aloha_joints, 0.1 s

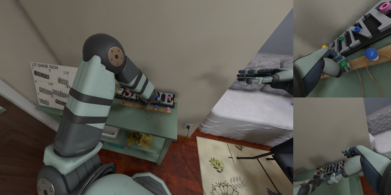R joints 146 61 68 109 35 -24 27, 488 -125 385, -1 95 -31, 96 -8 -26, 81, tips 13 -10 103, 18 89 104, 3 90 105, -11 90 102. L joints 139 4 17 118 39 6 40, 502 237 34, 0 0 -100, -78 -63 0, 10, tips 13 -28 104, 20 -50 105, 5 -51 105, -8 -34 54. Torso joints 683. Base. Camera 126 35 557, 62 31 -72, 44 -90 0
[2.424, 0.066, 0.289, 2.053, 0.684, 0.102, 0.693, 0.13, 0.013, -0.028, 0.104, 0.020, -0.050, 0.105, 0.005, -0.051, 0.105, -0.008, -0.034, 0.054, 2.553, 1.073, 1.180, 1.910, 0.610, -0.420, 0.474, 1.00, 0.013, -0.010, 0.103, 0.018, 0.089, 0.104, 0.003, 0.090, 0.105, -0.011, 0.090, 0.102, 0.683, 0.000, 0.000, 0.000]

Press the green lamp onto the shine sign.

[2.454, 0.072, 0.291, 2.047, 0.683, 0.070, 0.673, 0.00, 0.015, -0.047, 0.096, 0.018, -0.041, 0.102, 0.005, -0.041, 0.101, -0.008, -0.034, 0.052, 2.554, 1.073, 1.180, 1.911, 0.610, -0.419, 0.474, 1.00, 0.013, -0.010, 0.103, 0.018, 0.089, 0.104, 0.003, 0.090, 0.105, -0.011, 0.090, 0.102, 0.683, 0.000, 0.000, 0.000]
